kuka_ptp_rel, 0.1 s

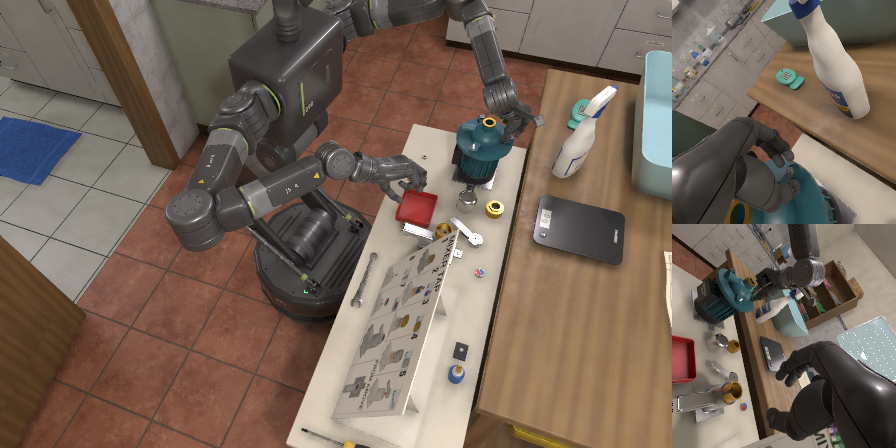R joints 110 70 -99 132 70 -38 11, 436 -156 1063, 46 8 -88, 45 84 31, 35, tips 15 22 124, 23 72 126, 6 72 125, -10 40 66, -21 39 59. L joints 113 23 -121 81 83 -95 129, 561 230 976, 0 1 -100, -23 -97 0, 22, tips 15 -27 124, 24 -64 125, 6 -64 125, -10 -40 65, -21 -39 59. Torso joints 283. Base. Camera 708 -831 1976, -33 46 -82, 85 53 -4

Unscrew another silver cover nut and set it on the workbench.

R: PTP_REL {A1 -0.22, A2 -0.01, A3 -0.11, A4 -0.01, A5 -0.29, A6 0.14, A7 0.09}
R: GRIP(35.7)
L: PTP_REL {A1 1.00, A2 3.17, A3 -0.81, A4 4.29, A5 -3.75, A6 5.87, A7 -7.00}
L: GRIP(21.8)
L: SET_thumb({thumb_x 0.1, thumb_y -2.6, thumb_z -0.2})
SET_torso({t1 1.2})
